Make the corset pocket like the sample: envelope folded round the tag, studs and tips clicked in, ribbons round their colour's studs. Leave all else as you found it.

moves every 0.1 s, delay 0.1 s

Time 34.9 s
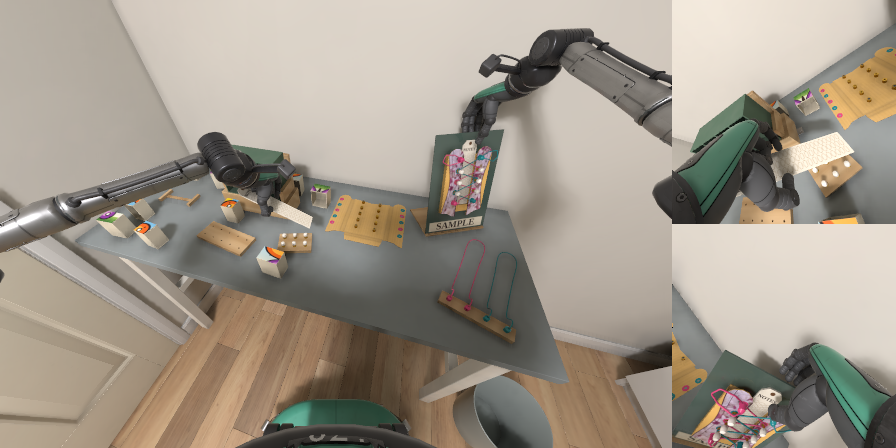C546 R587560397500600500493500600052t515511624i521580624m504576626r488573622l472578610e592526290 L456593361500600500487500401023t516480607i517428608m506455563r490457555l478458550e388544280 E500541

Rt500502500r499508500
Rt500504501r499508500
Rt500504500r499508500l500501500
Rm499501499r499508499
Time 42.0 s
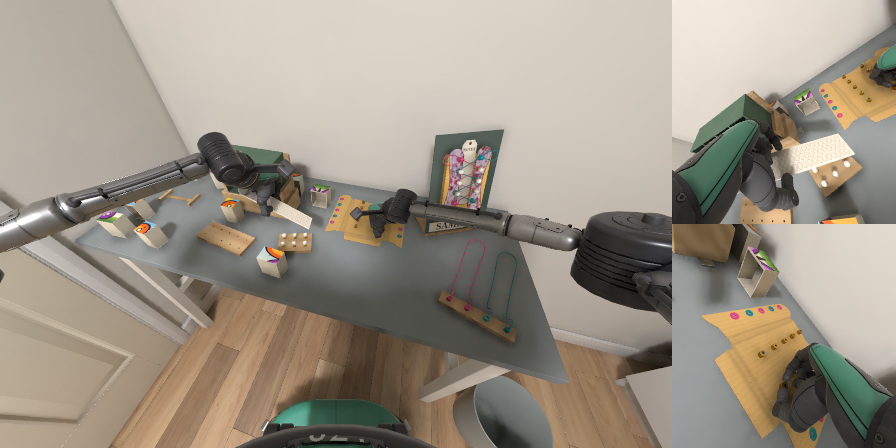C546 R527628373500600500487500599001t517534606i518558608m506543575r490540566l478540559e586551290 L456593361500600500487500401023t516479606i516427609m506455563r490457555l478458550e388544280 E500541

Rt500498500i500499499 Lt501494498i502508496
Rt500501498i500498498m500500498r500500499l501500499
Rt501504497i501496497m500500497r500500497l501500497
Rt501506497i501494497m500500497
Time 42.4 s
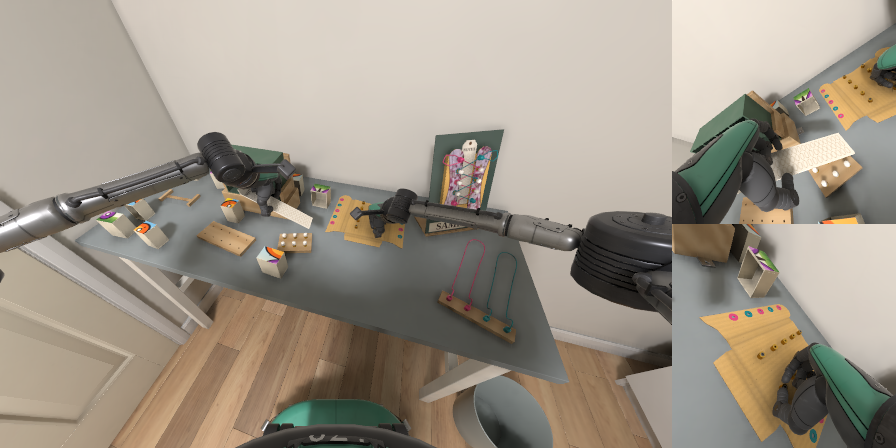C546 R527628373500600500487500599001t517534606i519556607m506543573r490540565l479540559e586551290 L456593361500600500487500401023t516479606i517427608m506455563r490457555l478458550e388544280 E500541

Rm500500497r500500497l500500497
Rt500506498i501493497m500500497r500500497
Rt500504499i501495498m500500497r500500497l500500498
Rt500502499i501497499m500500497r500500497l500501498
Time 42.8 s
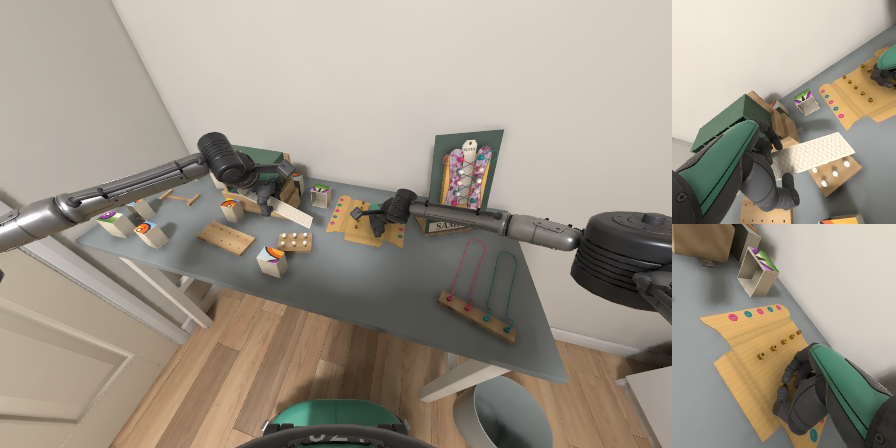C546 R527628373500600500487500599000t518534606i519555608m506543569r490540561l479540555e586551290 L456593361500600500487500401023t516479606i517427608m506455563r490457555l478458550e388544280 E500541

Rm500500497r500501498l500501498
Ri500497498
R500500498m500501499r499502499
R500500491
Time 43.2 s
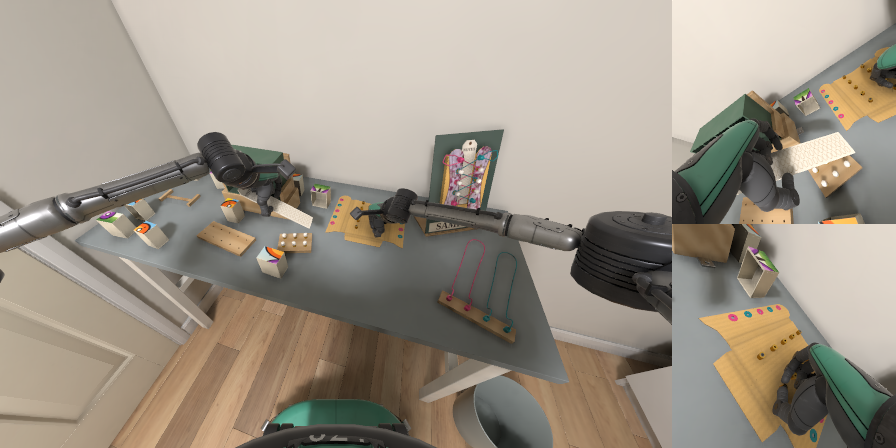C546 R527628373500600500487500599000t518534606i519555608m506543566r490541559l479541553e586551290 L456593361500600500487500401023t516479606i517427608m506455563r490457555l478458550e388544280 E500541

R499500483
R499500479
R499500479
R499500480500499500500e510497494
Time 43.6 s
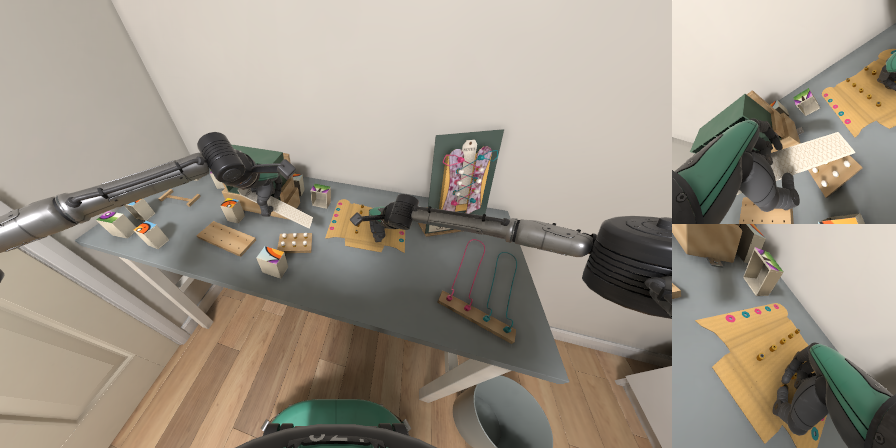C546 R527628366500600500487500599000t518535606i519555608m506544566r490542558l478541553e591552287 L456593361500600500487500401023t516479606i517427608m506455563r490457555l478458550e388544280 E500541

R498499480
R498499479
R498500479
R499500479
